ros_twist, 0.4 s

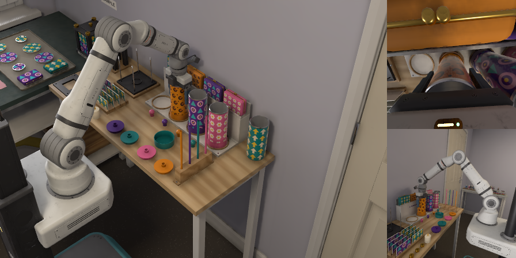R 637 88 114, 1 0 -100, 0 -100 0, 86. Base. Camera -421 -1155 1359, 51 56 -66, 74 -67 0

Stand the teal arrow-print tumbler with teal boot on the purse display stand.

twist: {linear: {x: 0.001, y: 0.000, z: 0.104}, angular: {x: 0.00, y: 0.00, z: 0.00}}
gripper: {position: 0.086}
cmd_vel: {linear: {x: 0.000, y: 0.000}, angular: {z: 0.000}}
